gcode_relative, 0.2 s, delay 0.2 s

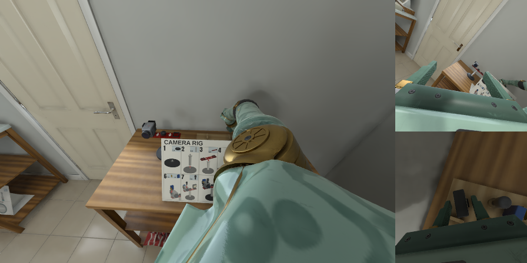R 149 -842 67, -33 -43 -84, -80 61 0, 47. L 370 249 344, 68 -73 -7, -64 -64 43, 110. Base. Head -63 38. Camera 71 -77 648, 36 -70 -62, -89 -46 0

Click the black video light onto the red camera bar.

G4 P0
